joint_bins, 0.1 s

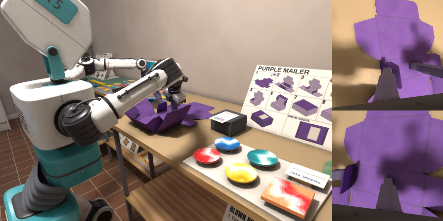R joints 110 9 -121 64 125 -55 50, 613 3 17, 21 30 -93, -6 -95 -32, 0. L joints 107 27 -113 62 129 -65 24, 628 122 52, 15 -41 -90, -6 -91 40, 0. Torso joints 205. Base. Camera -133 -814 460, 60 72 -35, 74 -66 -8

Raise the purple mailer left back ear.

128 128 128 128 128 128 128 1 125 124 130 127 127 130 132 0 128 128 128 128
